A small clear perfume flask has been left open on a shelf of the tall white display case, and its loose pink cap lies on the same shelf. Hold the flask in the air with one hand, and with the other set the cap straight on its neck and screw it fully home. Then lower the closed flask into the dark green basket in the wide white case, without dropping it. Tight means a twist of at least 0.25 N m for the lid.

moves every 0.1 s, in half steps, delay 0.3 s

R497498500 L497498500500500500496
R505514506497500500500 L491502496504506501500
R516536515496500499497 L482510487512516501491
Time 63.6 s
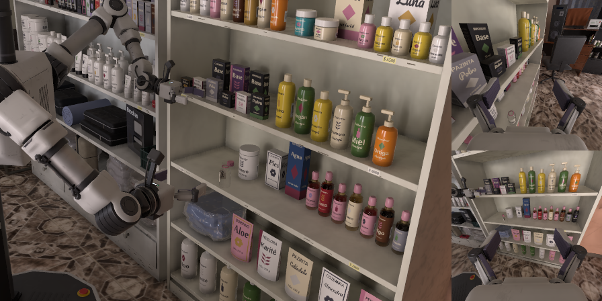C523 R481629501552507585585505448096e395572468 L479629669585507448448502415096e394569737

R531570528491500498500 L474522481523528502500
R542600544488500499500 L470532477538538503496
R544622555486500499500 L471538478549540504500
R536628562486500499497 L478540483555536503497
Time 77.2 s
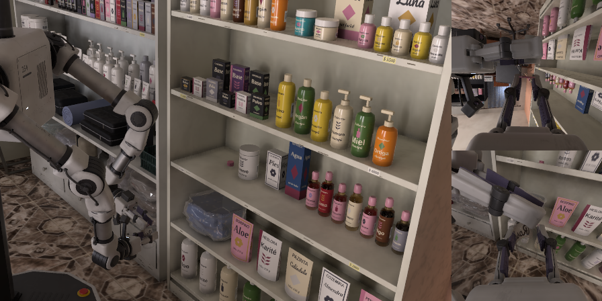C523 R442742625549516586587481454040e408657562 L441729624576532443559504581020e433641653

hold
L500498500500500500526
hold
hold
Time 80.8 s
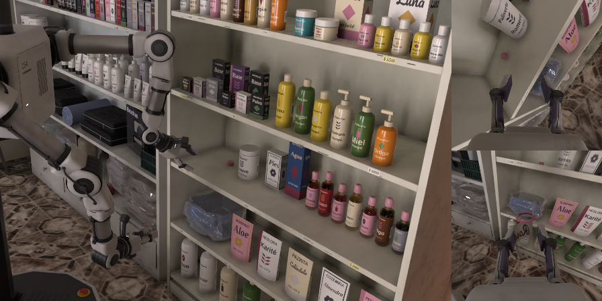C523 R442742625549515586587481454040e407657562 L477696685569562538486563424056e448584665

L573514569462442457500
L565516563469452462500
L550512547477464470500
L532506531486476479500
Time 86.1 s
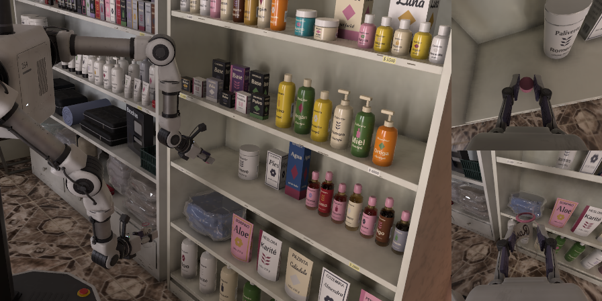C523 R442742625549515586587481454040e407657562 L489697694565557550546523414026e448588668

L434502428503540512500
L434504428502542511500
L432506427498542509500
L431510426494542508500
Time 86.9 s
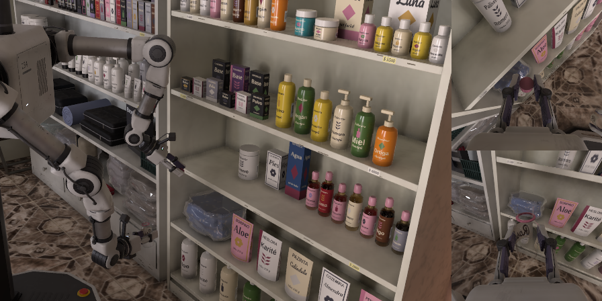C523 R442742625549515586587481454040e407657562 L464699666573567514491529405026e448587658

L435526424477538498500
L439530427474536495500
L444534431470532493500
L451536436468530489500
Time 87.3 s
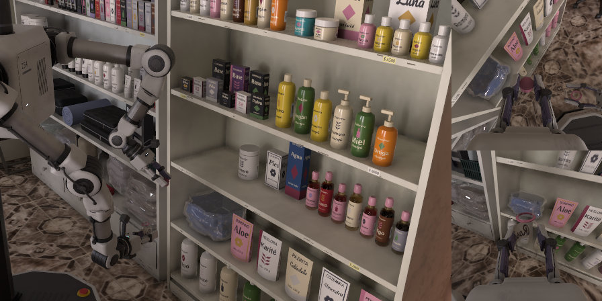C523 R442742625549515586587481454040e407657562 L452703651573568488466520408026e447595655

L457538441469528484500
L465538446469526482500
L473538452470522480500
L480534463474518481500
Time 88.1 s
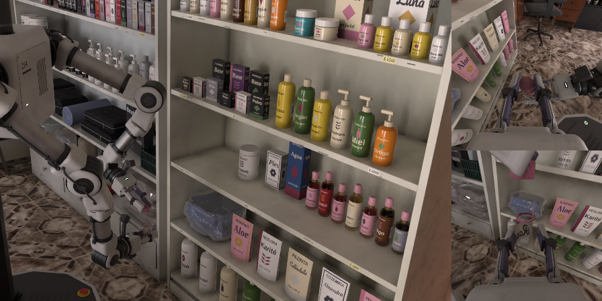C523 R442742625549515586587481454040e407657562 L438717630571541443438499422026e440626658

L501516496
L500510497500500500500
hold
L500502500
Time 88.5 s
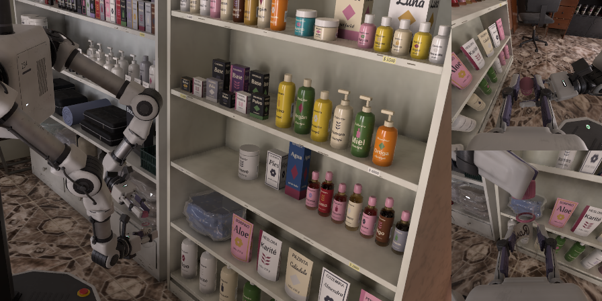C523 R442742625549515586587481454040e407657562 L437721627571534438434499425026e437634659

hold
hold
L498498499
hold
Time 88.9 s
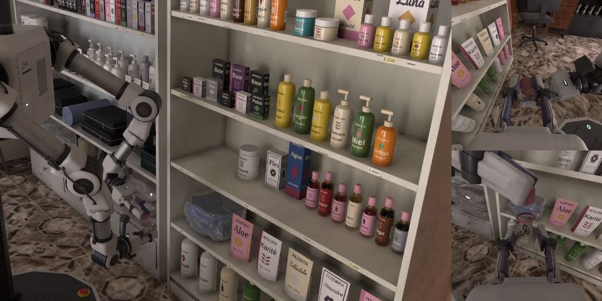C523 R442742625549515586587481454040e407657562 L437722627571534438434499425026e436635658

hold
L498500496
L499502494
hold
L500504497
L498506499
L500508497
hold
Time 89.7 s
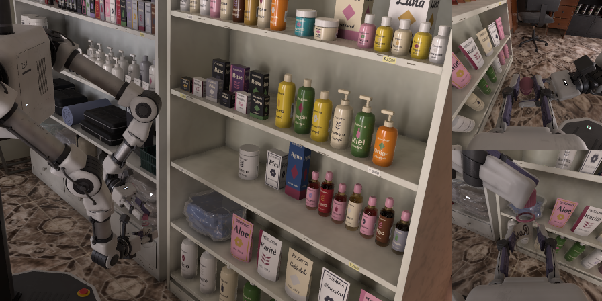C523 R442742625549515586587481454040e407657562 L438723627571534438434499425026e436635658

hold
hold
L498506499
L500512497
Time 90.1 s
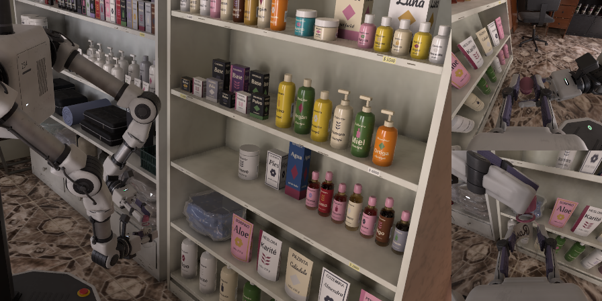C523 R442742625549515586587481454040e407657562 L438724626571534438434499425026e435636658

hold
L498502499500500500518
hold
hold
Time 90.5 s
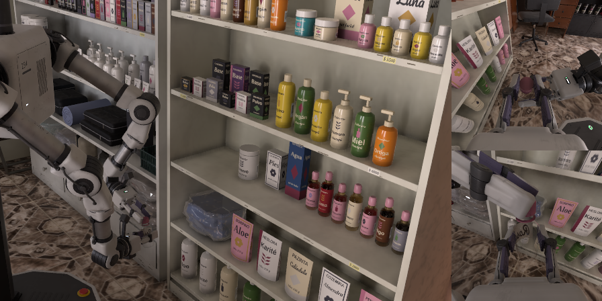C523 R442742625549515586587481454040e407657562 L438726626571534438434499425026e435637658

L500498500
L500498500502500501500
L500498500507500508500
L500500497515502514500
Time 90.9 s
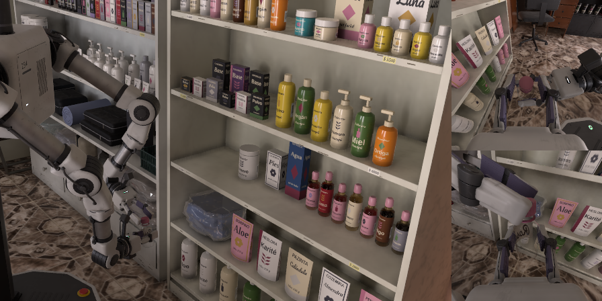C523 R442742625549515586587481454040e407657562 L438726626571534438434499425045e434638658

L501500496523502522500
L501500496528504526500
L500500497528504529500
L500500497528504529500
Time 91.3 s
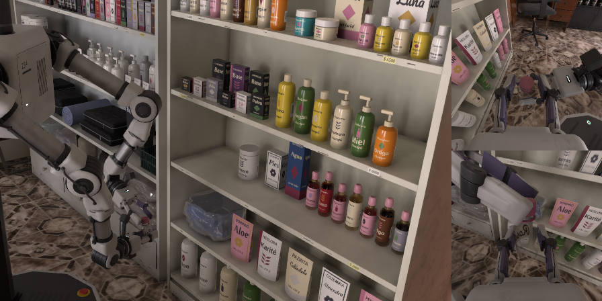C523 R442742625549515586587481454040e407657562 L438726626568542440434499425044e436635657

L500500497528502529500
L501500498530502527500
L500500500530504527500
L498498499530504530500
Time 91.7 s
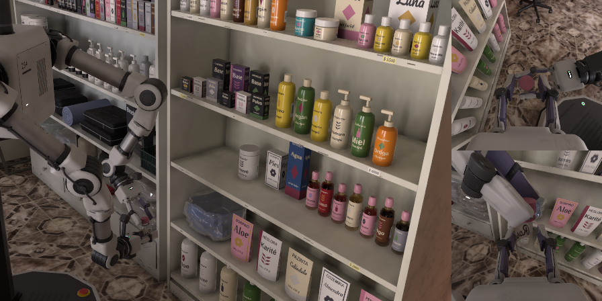C523 R442742625549515586587481454040e407657562 L438726626556565448432500426044e441623651

L498498499530504530500
L498498499530502530500
L500498500531502528500
L500498500530504527500
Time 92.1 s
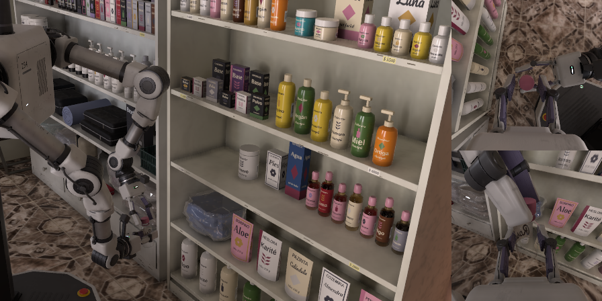C523 R442742625549515586587481454040e407657562 L438727626541583462431501428044e443610643

L500498497528504526500
L500498497525504524500
L500498500516506515500
L499498502508508506500
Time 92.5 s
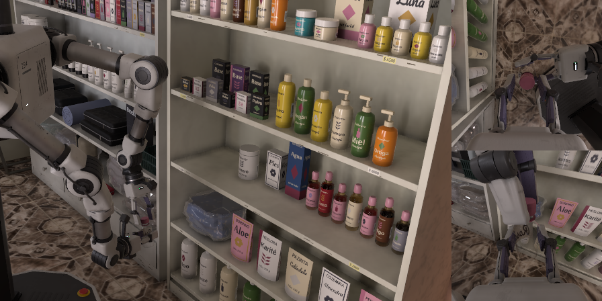C523 R442742625549515586587481454040e407657562 L439727626523595478429501430044e443600633

L500498500503508500500
hold
hold
L498498499500500500472
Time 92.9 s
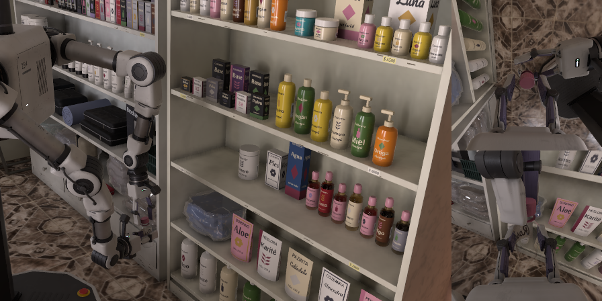C523 R442742625549515586587481454040e407657562 L439727626514598487426501433044e441596628

hold
hold
hold
hold
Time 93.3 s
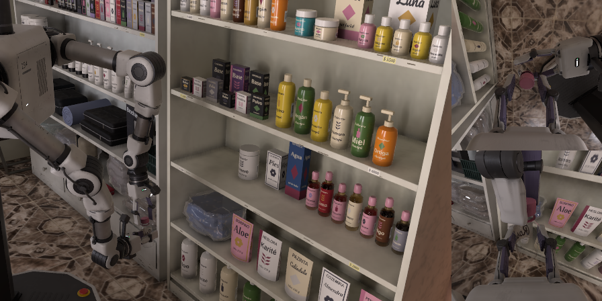C523 R442742625549515586587481454040e407657562 L439727626514598487425502434040e441595628

hold
hold
hold
L499500502
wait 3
L500500500504524495500
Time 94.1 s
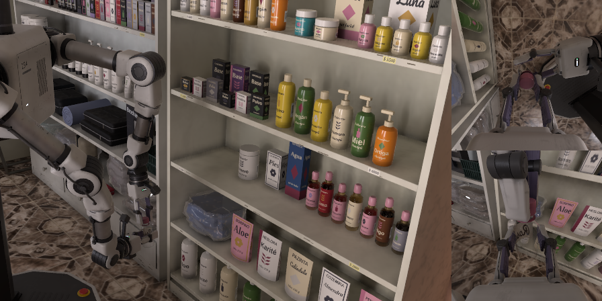C523 R442742625549515586587481454040e407657562 L439727626514598487425502434026e441595628

L500500500506552492500
L498500499511580488500
L497500500514598485500
L497500500515608484500
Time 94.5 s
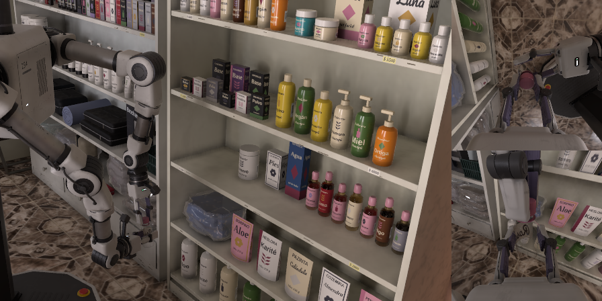C523 R442742625549516586587481454040e407657562 L439727626514598487422502437026e441596628

L499500502516610485500
L500500500516610485500
L498500499516610485500
L497500500516610485500
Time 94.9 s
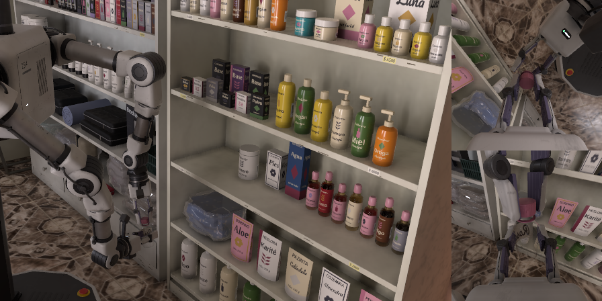C523 R442742625549515586587481454040e407657562 L439727626514598486401514495026e441596628

L497500500516610485500
L497500500516608485500
L497500500516610485500
L497500500516610485500
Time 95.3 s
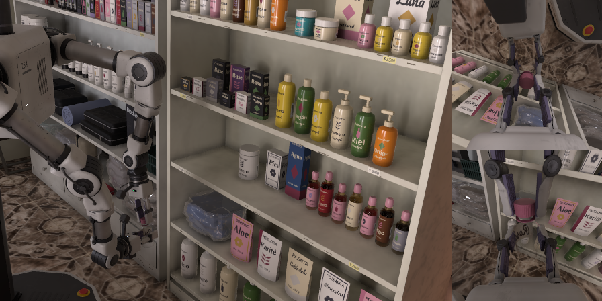C523 R442742625549515586587481454040e407657562 L439727626514598486427520565026e441596628

L497502500516610485500
L497500500516608485500
L497500500516610485500
L499500502516610485500
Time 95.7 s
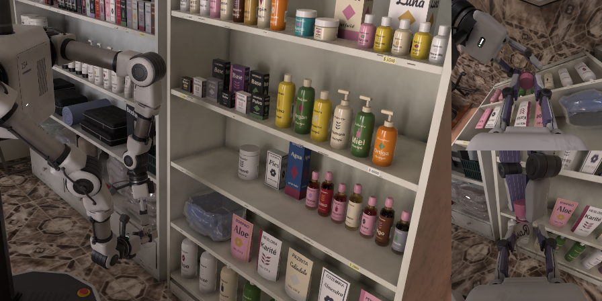C523 R442742625549515586587481454040e407657562 L439727626515598486493515599026e441596629

L499500502518610483500
L499500502518608483500
L497500500518610483500
L497502500518610483500
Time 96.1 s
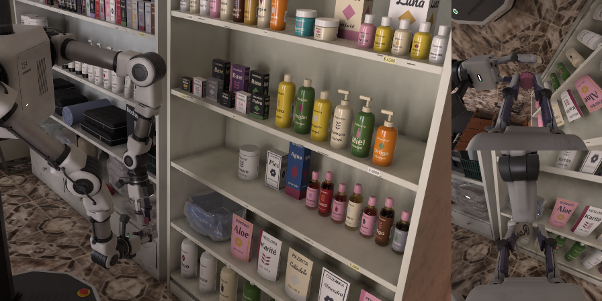C523 R442742625549515586587481454040e407657562 L439727625514598485563503578026e441596629

L499502502518610483500
L499500502518608483500
L499500502518610483500
L499500502518610483500
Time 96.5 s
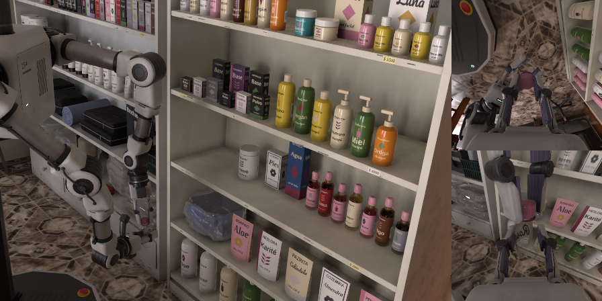C523 R442742625549515586587481454040e407657562 L439727625514598486598488514026e441596629

L499500502518610483500
L499500502518610483500
L499500502515608484500
L499500502512588487500
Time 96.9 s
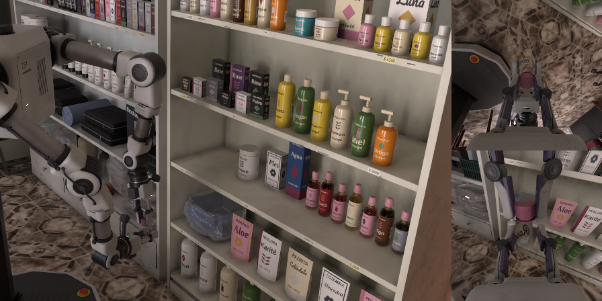C523 R442742625550515585586481453040e407657562 L439727625514598486579481442026e441596629

L499500502510562490500
L497500500508536496500
hold
hold
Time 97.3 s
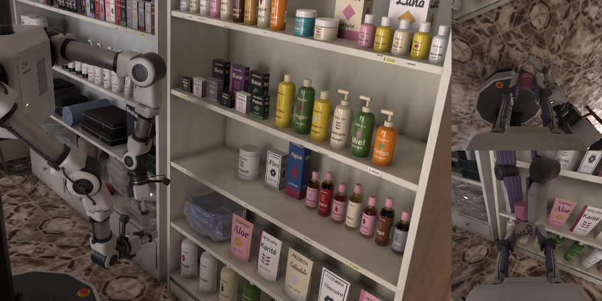C523 R442742625551515585586481452039e406657562 L439727626514598485525482405027e441596629

L500500500501504498500
hold
hold
hold
L497498500502502501517
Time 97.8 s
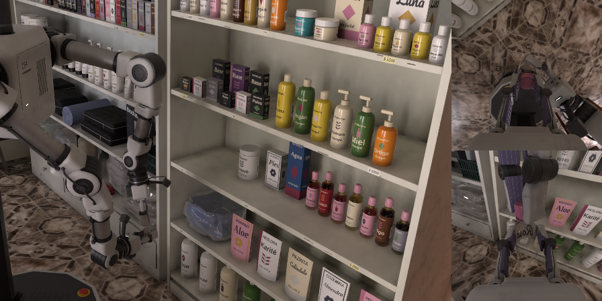C523 R442742625551515585586481452039e407657562 L439727626514598486510484402026e441596629

hold
hold
L500500500
hold
hold
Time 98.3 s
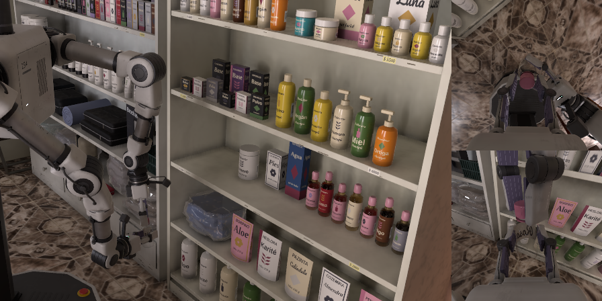C523 R442742625549515586586481453039e407657562 L439727626514598486509485402044e441596629

L498498499497486500500
L498498499494460505500
L498498499490432510500
L499498502488410513500
L499498502486398515500
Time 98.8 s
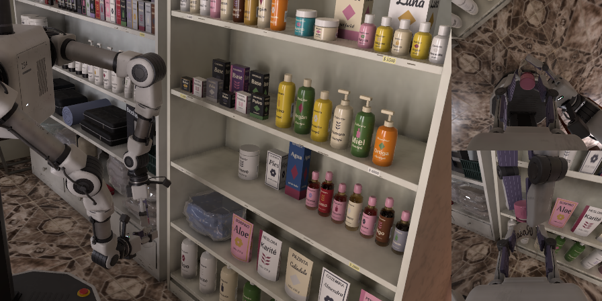C523 R442742625549515586587481454039e407657562 L439728626514598486512485402044e441597629

L497498500486394515500
L498498499486394515500
L498498499485396514500
L500498500485396514500
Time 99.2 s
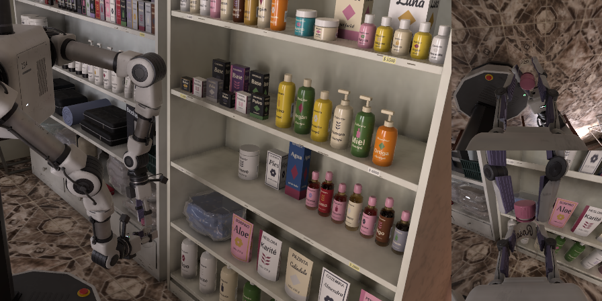C523 R442742625549515586587481454039e407657562 L439728626514598486562481424044e441596629

L497500500486396515500
L498500499485394516500
L498498499484394515500
L500498500485396514500
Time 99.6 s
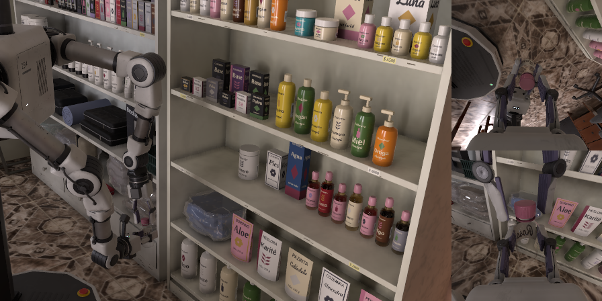C523 R442742625549515586587481454039e407657562 L439727626514598486598484487044e441596629

L499498502486400515500
L498500499485424506500
L498500499480458490500
L498502499478486476500
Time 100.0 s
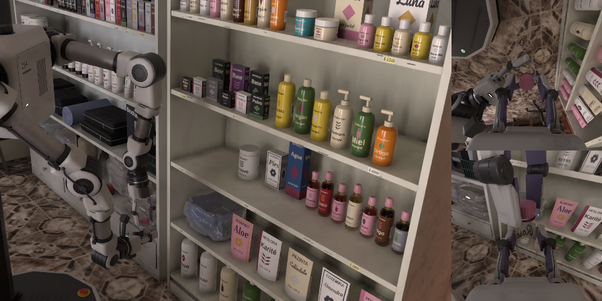C523 R442742625549515586587481454039e407657562 L439727626514598486583496556044e441596629

L500502500476498469500
L501502498475500466500
L501500498475500466500
L498500499475500466500
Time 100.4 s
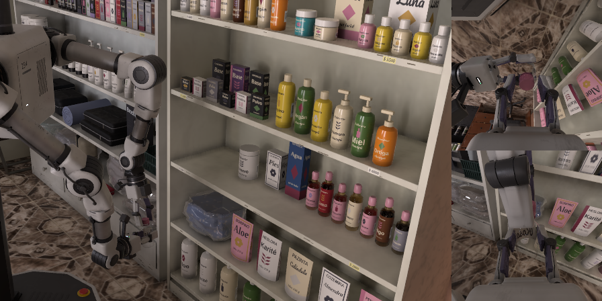C523 R442742625549515586587481454039e407657562 L439728626523595480558503581044e442599631

L498500499475500466500
L498500499474500465500
L498500499474500465500
L498500499474500465500
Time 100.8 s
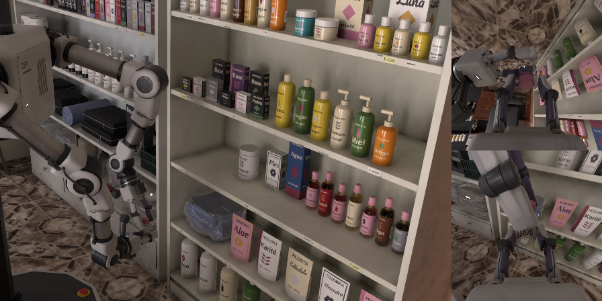C523 R442742625549515586587481454039e407657562 L439728625543584466558503581044e443609639

L500500500476498465500
L500500500475498466500
L498500499477500468500
L498500499479500472500
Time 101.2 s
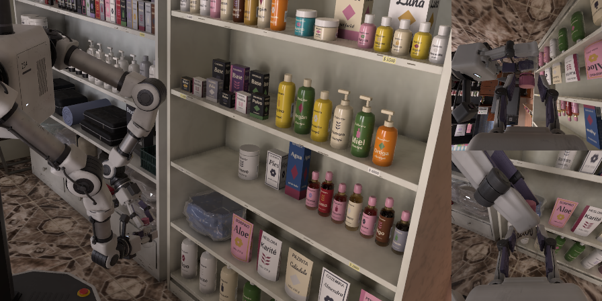C523 R442742625549515586587481454039e407657562 L439728625560565454559503581044e440623646

L497498500484500478500
L497498500489500484500
hold
hold
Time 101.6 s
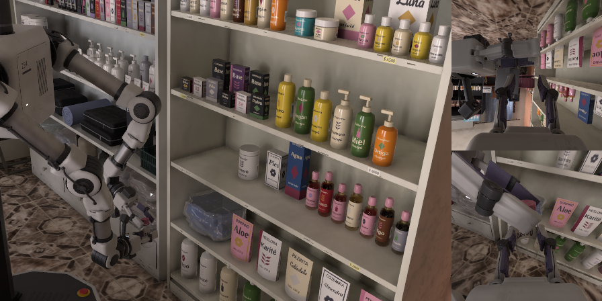C523 R442742625549515586587481454039e407657562 L440729625572543446559503581044e435635652

hold
L498498499500500500472
hold
hold
